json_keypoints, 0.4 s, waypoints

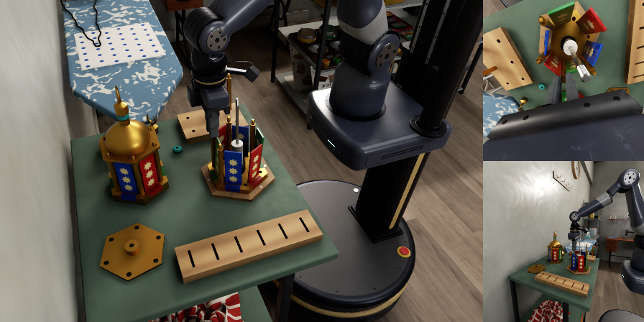R 492 86 134, 0 0 -100, 1 100 0, 12. Base. Camera 671 752 683, -25 -68 -68, -94 34 0
{"arm": {"points": [492.1, 85.3, 254.0, 492.4, 69.7, 134.0, 492.6, 101.3, 134.0]}, "base": [0.0, 0.0, 0.000]}

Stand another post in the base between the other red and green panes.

{"arm": {"points": [492.4, 85.0, 262.9, 492.9, 66.5, 142.8, 492.7, 104.1, 142.9]}, "base": [0.0, 0.2, 0.000]}
